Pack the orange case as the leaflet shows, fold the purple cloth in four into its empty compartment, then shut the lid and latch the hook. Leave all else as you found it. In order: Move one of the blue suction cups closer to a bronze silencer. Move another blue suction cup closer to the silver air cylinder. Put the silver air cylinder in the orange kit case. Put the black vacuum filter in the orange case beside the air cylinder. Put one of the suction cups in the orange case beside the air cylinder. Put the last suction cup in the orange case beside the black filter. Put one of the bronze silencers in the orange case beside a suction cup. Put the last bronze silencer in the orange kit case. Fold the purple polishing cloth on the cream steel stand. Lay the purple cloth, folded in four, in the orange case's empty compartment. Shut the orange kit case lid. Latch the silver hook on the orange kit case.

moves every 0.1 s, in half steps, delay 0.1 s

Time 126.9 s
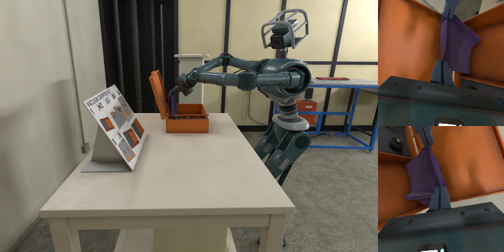C517 R476560643428547448441419508002e571514717 L477562613432555549559581492003e570530535

hold
hold
hold
hold
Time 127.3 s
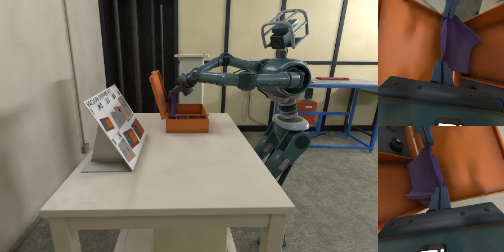C517 R476560643428547448441419508002e571514717 L477561613432555549559580492003e570530535

hold
hold
hold
R502512500500500498500 L502512498500500498500
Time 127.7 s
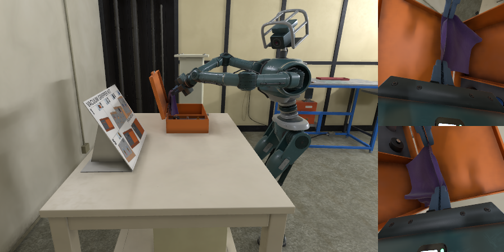C517 R476560643428547448441419508002e571514717 L477561612432555549559581492003e570530535

R506524499501500492500 L506524497501500492500
R517532496502500484500e498504498 L518532498502500484500
R529530495501502476500e501510506 L530532500501500476500
R545528495502502470500 L544528501502500470500
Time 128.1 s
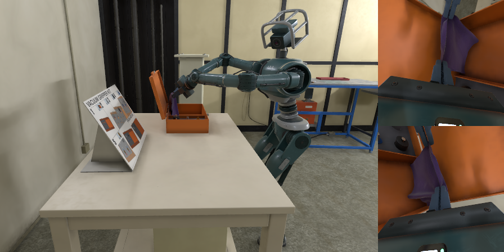C517 R480566642434555449433426508002e570515717 L481567612438561549567574493003e570532534

R553522496502500466500 L554520504502500466500
R555520496502498464500 L558520505500500464500
R557526497500500464500 L558526507500500464495
R557540497500500464500 L555540509500500464500
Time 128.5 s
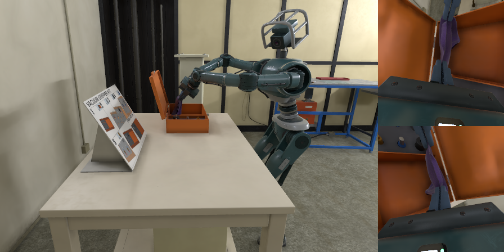C517 R491571641450570449417445508002e571516719 L492572613455575549583555493003e571531533

R557552499500500462500 L556550507500500462500
R555556498503500460500 L556556507503502460500
R552558500502500462500 L556556507503502460500
R553556498502500462500 L554556506500500462500
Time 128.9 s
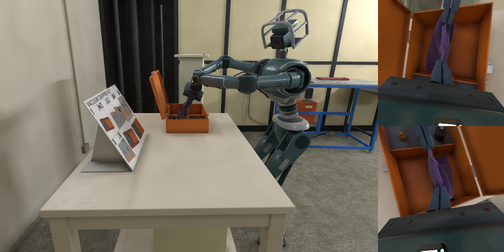C517 R501581641468580450406467508002e571519719 L503582614475583550594533493002e570534533

R553554498500500462500 L552554506500500464500
R548548500500500464500 L548548506502500466500
R542544501502500468500 L544544503502500468500
R534536502501500474500e493512489 L534534502501500472500
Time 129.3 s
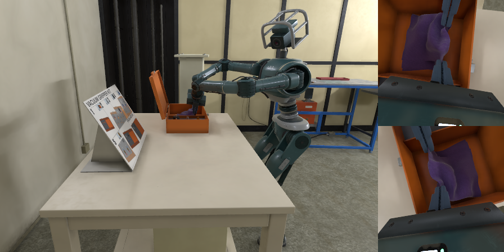C517 R513593640492586450400496508002e569526718 L514594615499586550600505493002e570540536

R524526501500500480520e493510489 L524526501500500480520
L510512499499500488500
R498500500500500496500 L500500500
R494496499 L494494501
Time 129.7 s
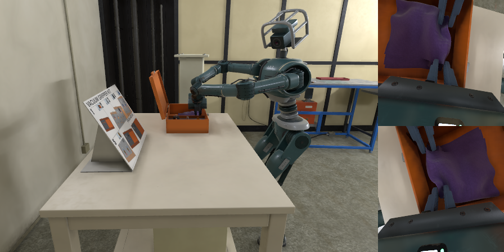C517 R516596640500587450400505508019e568527716 L517597615508586550600494493019e569542537

hold
hold
hold
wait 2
R498488500 L498486498
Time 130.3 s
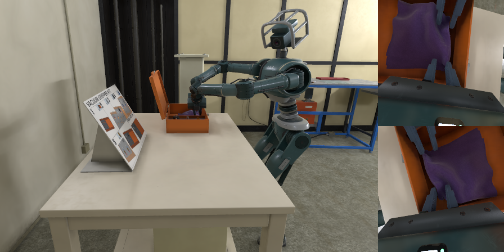C517 R515596640501587450400505508022e568527716 L517596615508586550600495493022e569542538

R496472502 L496470500
R494446501 L496440500
R494424501 L496418500e496452500
R500406500500498500500 L496398498500500502500
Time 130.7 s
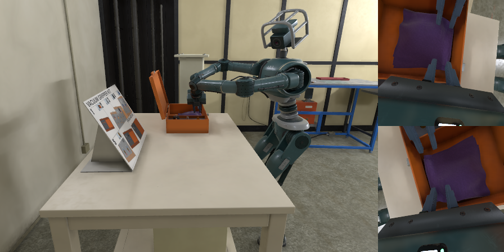C517 R514586641501587450400505508022e569523716 L516585615508586550600495493022e568536538

R508404499502496500500 L495396493497498506510
R516422502505486505500 L480408484494496515500
R526452503511476507497e506462497 L459430473489492527517
R528478503513470510500 L446448465486490533500
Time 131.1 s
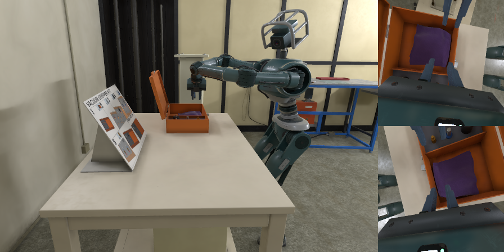C517 R517570641503589454400502498021e570514717 L511566611497589546600506496041e569525536

R528492503515468512500 L440456463484488534509
R528500505515468512500 L440460461484488534500
R528500503515468510500 L440458461484488534510
R528502503515466510500 L440460461486490535500
